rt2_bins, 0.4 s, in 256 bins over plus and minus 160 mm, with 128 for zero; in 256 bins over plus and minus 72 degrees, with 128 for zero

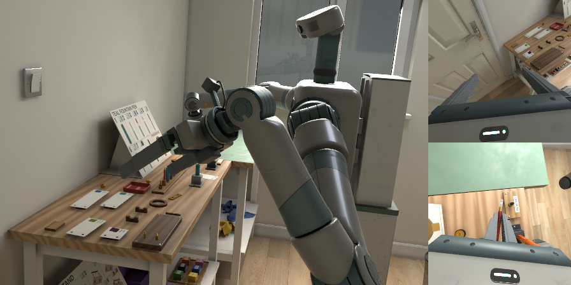R 535 -686 843, -18 -36 -92, -96 27 8, 11. L 391 520 1088, 76 -26 -59, -43 -89 -15, 128. Base. Camera 113 1365 1349, 18 -96 -22, -98 -19 7

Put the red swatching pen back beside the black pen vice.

0 128 123 104 126 129 127 255 128 128 128 128 128 128 0 128 128 128
